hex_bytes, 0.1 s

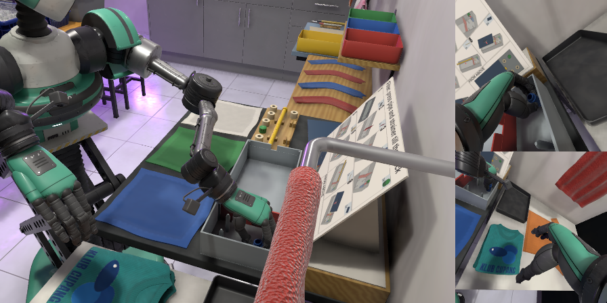R -263 466 458, -1 100 0, 84 1 -55, 96, tips 15 -12 123, 21 106 124, 4 106 125, -13 107 122, -28 104 102. L 94 619 538, 22 97 -9, -92 24 30, 14, tips 14 -32 124, 24 -61 125, 6 -60 124, -10 -43 56, -22 -42 51. Base. Camera 664, 3 57 82, 100 -4 0

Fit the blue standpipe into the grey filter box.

800800800800800800000800800800800800800800800800800800800800800800800800800800800800FF87FA8638278087C081C8007E680D800800800800800800800800800
